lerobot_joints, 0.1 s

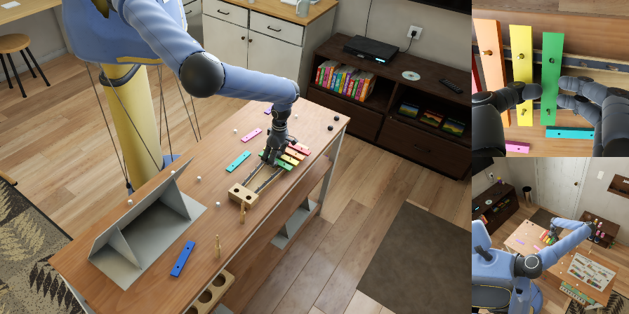R joints 85 50 -118 104 -60 -11 -101, 672 -350 43, 0 -1 -100, -46 -89 0, 21, tips 0 -23 158, 15 20 161, -15 21 161. Torso joints 863. Base. Camera 701 -1465 1131, -13 71 -70, 98 18 1
{"j1.pos": 85.4, "j2.pos": 50.1, "j3.pos": -117.7, "j4.pos": 103.9, "j5.pos": -60.4, "j6.pos": -10.7, "j7.pos": -101.0, "grip.pos": 14, "thumb_x.pos": 0.0, "thumb_y.pos": -23.0, "thumb_z.pos": 158.1, "index_x.pos": 15.2, "index_y.pos": 20.5, "index_z.pos": 160.8, "middle_x.pos": -15.2, "middle_y.pos": 20.5, "middle_z.pos": 160.8, "t1.pos": 862.6, "forward.pos": 0.0, "left.pos": 0.0, "turn_left.pos": 0.0}

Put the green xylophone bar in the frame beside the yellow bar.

{"j1.pos": 85.8, "j2.pos": 50.3, "j3.pos": -117.5, "j4.pos": 104.3, "j5.pos": -60.8, "j6.pos": -10.6, "j7.pos": -100.8, "grip.pos": 20, "thumb_x.pos": 0.0, "thumb_y.pos": -28.0, "thumb_z.pos": 158.1, "index_x.pos": 15.2, "index_y.pos": 26.5, "index_z.pos": 160.8, "middle_x.pos": -15.2, "middle_y.pos": 26.5, "middle_z.pos": 160.8, "t1.pos": 862.7, "forward.pos": 0.0, "left.pos": 0.0, "turn_left.pos": 0.0}
